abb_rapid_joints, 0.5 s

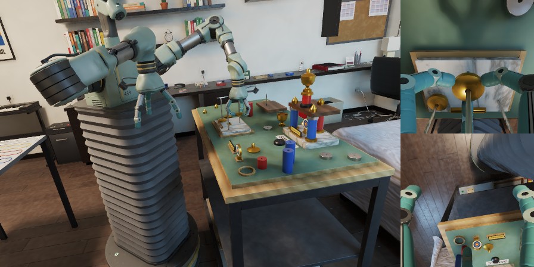R joints 95 38 -74 131 -119 128 140, 353 -147 234, 0 0 -100, 0 100 0, 142, tips 0 -82 147, 71 41 147, -71 41 147. L joints -50 134 17 113 -88 52 9, 430 361 85, 0 0 -100, 94 -34 0, 41, tips 0 30 132, 24 -13 132, -24 -14 132. Torso joints 384. Base. Camera 922 -700 463, -54 76 -37, 84 54 -10
T_ROB_R: MoveAbsJ [95.4,38.1,-73.5,130.6,-119.2,127.6,139.5], vmax, fine, tool0;
T_ROB_R: g_MoveTo 142.1;
T_ROB_R: Set_thumb [0.0,-81.8,146.7];
T_ROB_R: Set_index [70.7,40.8,146.7];
T_ROB_R: Set_middle [-70.7,40.8,146.7];
T_ROB_L: MoveAbsJ [-49.5,134.2,17.5,112.6,-88.2,51.7,8.9], vmax, fine, tool0;
T_ROB_L: g_MoveTo 40.8;
T_ROB_L: Set_thumb [0.0,29.5,132.3];
T_ROB_L: Set_index [24.2,-13.4,132.1];
T_ROB_L: Set_middle [-24.4,-13.8,132.0];
Set_torso [384.2];
Set_base [0.0,0.0,0.0];

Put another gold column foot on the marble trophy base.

T_ROB_L: MoveAbsJ [-48.7,134.1,17.4,112.7,-87.8,52.3,8.4], vmax, fine, tool0;
T_ROB_L: g_MoveTo 47.3;
T_ROB_L: Set_thumb [0.0,33.5,133.4];
T_ROB_L: Set_index [27.9,-15.5,133.1];
T_ROB_L: Set_middle [-28.1,-15.6,133.1];
Set_base [0.1,-0.1,0.0];
